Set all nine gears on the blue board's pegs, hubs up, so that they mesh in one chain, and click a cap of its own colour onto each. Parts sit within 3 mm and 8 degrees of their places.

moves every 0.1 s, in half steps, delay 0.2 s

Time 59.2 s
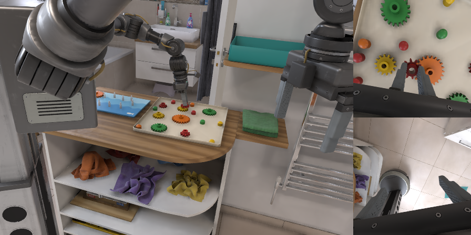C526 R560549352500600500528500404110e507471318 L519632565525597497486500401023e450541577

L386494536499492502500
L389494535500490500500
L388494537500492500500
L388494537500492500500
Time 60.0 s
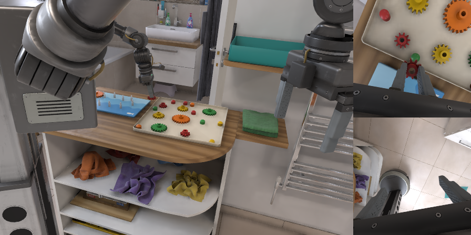C526 R559549352500600500528500404110e507471318 L474630580525597500498500400023e405536585

L388498537500492500500
Re500500500 L386498536500492500500e402480470
L386498536500492500500
L386498536500490500500
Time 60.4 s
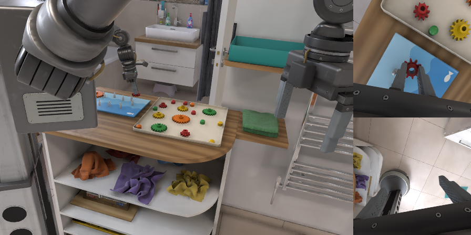C526 R560549352500600500528500404110e507471318 L452630587524597501504500400023e385531581

L384500536500490500500
L388500537500490500500
L389502535500492500500e438482462
L393504535500492500500e447486465
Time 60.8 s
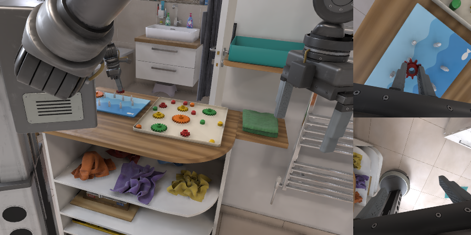C526 R559549352500600500528500404110e507471318 L429629594524597503510500401023e368526574

L410510528500492500500e461494473
L439520520499492502500e480502486
L469520510501494503500e493504495
L492510505e498502499
